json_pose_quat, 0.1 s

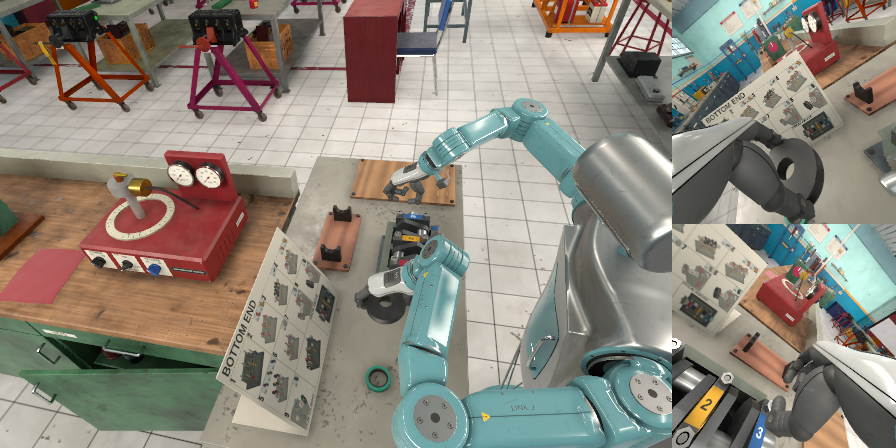R 522 -239 202, 0 0 -100, 100 1 0, 13, tips 17 27 107, 17 66 108, 6 44 74. L 480 89 192, 2 -12 -99, -95 -30 2, 82, tips 15 0 125, 23 -97 127, 6 -96 125. Base. Camera 354 581 938, 30 -65 -70, -93 -36 -7
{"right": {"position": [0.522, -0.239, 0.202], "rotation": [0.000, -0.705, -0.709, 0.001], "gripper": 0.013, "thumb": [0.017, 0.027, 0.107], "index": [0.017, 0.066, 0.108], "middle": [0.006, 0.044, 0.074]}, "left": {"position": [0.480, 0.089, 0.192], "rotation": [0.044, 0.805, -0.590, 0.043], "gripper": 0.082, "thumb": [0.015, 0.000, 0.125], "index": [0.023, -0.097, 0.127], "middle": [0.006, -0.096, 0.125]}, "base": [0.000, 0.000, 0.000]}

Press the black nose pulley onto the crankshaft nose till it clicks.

{"right": {"position": [0.521, -0.239, 0.202], "thumb": [0.016, 0.027, 0.107], "index": [0.018, 0.067, 0.108], "middle": [0.006, 0.044, 0.073]}, "left": {"position": [0.475, 0.080, 0.190], "rotation": [0.133, 0.827, -0.534, 0.117], "gripper": 0.067, "thumb": [0.017, -0.032, 0.124], "index": [0.022, -0.086, 0.129], "middle": [0.006, -0.077, 0.124]}}
